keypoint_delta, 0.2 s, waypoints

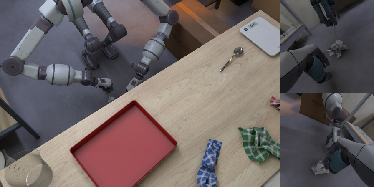R -257 1599 960, 0 100 0, 99 0 16, 0, tips 20 49 152, 29 61 153, 5 62 154. L -68 1698 987, 0 100 0, 57 0 82, 26, tips 22 -35 153, 29 -81 154, 6 -81 154. Base. Camera 1790, 0 87 50, 100 0 0

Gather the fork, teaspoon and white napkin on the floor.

R498499496501500500500500504t502512496i499493497m501496498 L503498501502500504498500497t500500500i500500500m500500500
